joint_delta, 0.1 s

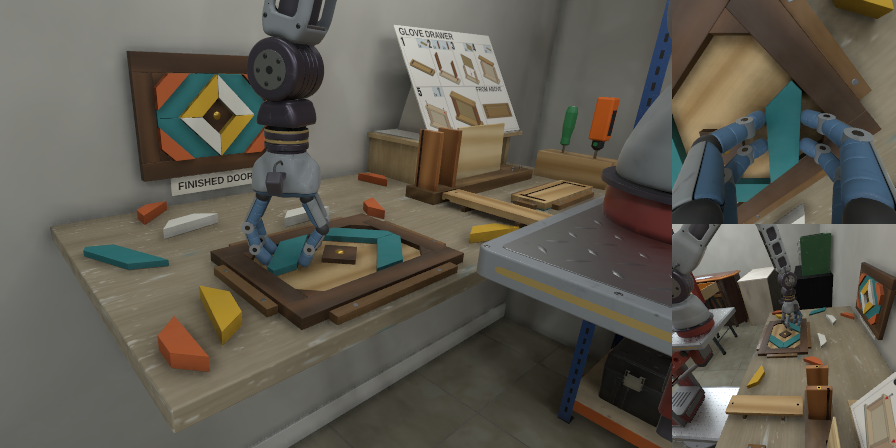R joints -24 44 121 0 15 -23, 656 188 23, 0 0 -100, 69 72 0, 37, tips 19 -27 146, 18 26 146, -18 26 146, -18 -27 146. Torso joints 492. Camera 158 526 287, 71 -62 -34, -64 -76 4

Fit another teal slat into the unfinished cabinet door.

R500502499500500500506t500499500i500505501m500505501r500497500
